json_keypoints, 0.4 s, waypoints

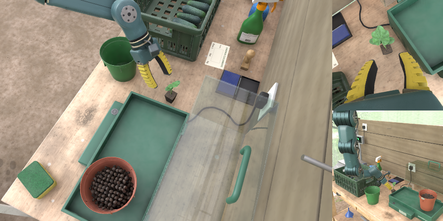R 388 72 87, 53 -17 -83, -30 -95 0, 55. Camera 566 -347 733, -16 44 -89, 92 39 3
{"arm": {"points": [324.7, 92.3, 186.8, 399.5, 107.6, 87.0, 377.2, 36.5, 87.2]}}

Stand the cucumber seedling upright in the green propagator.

{"arm": {"points": [363.3, 82.0, 128.8, 438.3, 95.9, 29.1, 415.2, 25.8, 29.3]}}
